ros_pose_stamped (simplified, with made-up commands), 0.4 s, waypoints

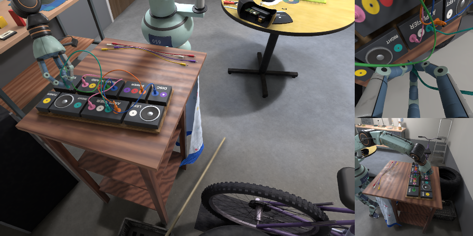R 728 -84 1018, 40 38 -84, 67 51 55, 7, tips 0 -12 144, 10 5 145, -10 5 145. Base. Camera 1146 456 1478, -60 -21 -77, -27 96 -5
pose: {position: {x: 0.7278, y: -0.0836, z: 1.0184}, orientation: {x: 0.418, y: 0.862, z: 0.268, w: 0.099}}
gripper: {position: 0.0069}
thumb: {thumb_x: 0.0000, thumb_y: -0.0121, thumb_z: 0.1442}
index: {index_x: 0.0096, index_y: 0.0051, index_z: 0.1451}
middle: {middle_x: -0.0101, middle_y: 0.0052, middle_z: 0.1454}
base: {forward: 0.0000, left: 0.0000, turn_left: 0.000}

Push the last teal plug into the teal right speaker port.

pose: {position: {x: 0.7298, y: -0.0836, z: 0.9612}, orientation: {x: 0.419, y: 0.862, z: 0.268, w: 0.101}}
gripper: {position: 0.0000}
thumb: {thumb_x: 0.0000, thumb_y: -0.0024, thumb_z: 0.1393}
index: {index_x: -0.0075, index_y: -0.0047, index_z: 0.1341}
middle: {middle_x: 0.0081, middle_y: -0.0045, middle_z: 0.1344}
base: {forward: 0.0000, left: 0.0002, turn_left: 0.000}
